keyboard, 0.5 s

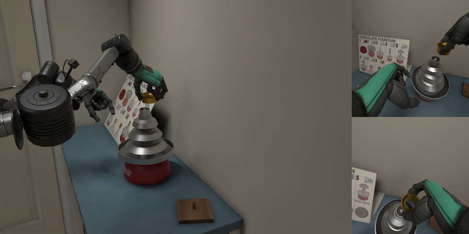R -89 268 964, -10 93 36, 96 0 27, 37, tips 15 19 124, 24 70 125, 7 72 125, -10 42 56, -22 42 51. L -246 337 979, 50 82 -27, -49 1 -87, 40, tips 15 -9 124, 15 -85 125, 7 -43 74, -10 -40 66, -22 -40 59. Base. Camera 567, 0 33 94, 100 0 0

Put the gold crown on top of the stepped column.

R> a12 f16 w9 x15
